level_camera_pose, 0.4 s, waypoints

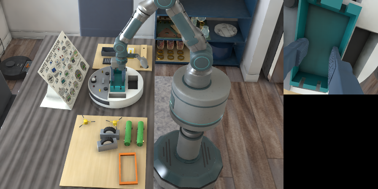R -97 1255 1518, 0 100 1, 100 0 1, 46. Base. Camera 2103, 1 67 74, 100 -2 0
R476814630500600501600500501046 B500500500

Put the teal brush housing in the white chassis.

R476822630500600500600500501050
